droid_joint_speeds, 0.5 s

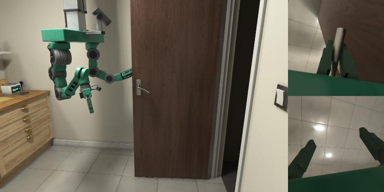R joints 30 -39 50 114 132 132 -112, 326 -425 992, 29 -17 -94, 51 -80 30, 104. L joints 23 -5 56 61 140 146 -58, 484 366 963, 11 -27 -96, 28 -92 29, 16. Torso joints 334. Base. Camera 941 -1433 1381, -25 94 -25, 97 26 -1

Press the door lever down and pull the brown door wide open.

[0.00, -0.01, 0.00, 0.01, 0.00, 0.00, 0.00, 0.00, 0.04, -0.11, -0.03, 0.30, 0.26, -0.23, 0.05, 1.00, 0.001, 0.000, 0.000, 0.000]
